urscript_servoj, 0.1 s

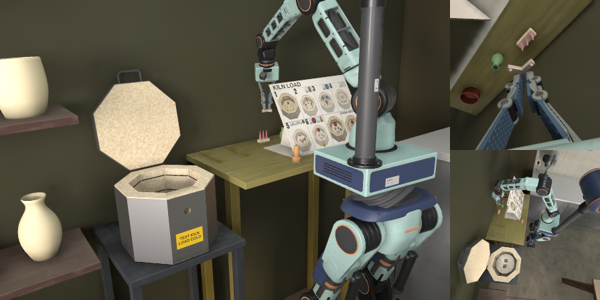R joints -28 28 -30 92 8 49 26, 609 17 1079, 25 -13 -96, 46 89 0, 7. Torso joints 396. Base. Camera -823 891 1370, 87 -40 -28, -43 -90 -5
servoj([-0.4930, 0.4967, -0.5275, 1.6066, 0.1313, 0.8515, 0.4475])
rq_move(243)
set_torso([0.396])
set_base([0.000, 0.000, 0.0000])

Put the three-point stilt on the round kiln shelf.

servoj([-0.6027, 0.4864, -0.5296, 1.6214, 0.0980, 0.8645, 0.5686])
rq_move(255)
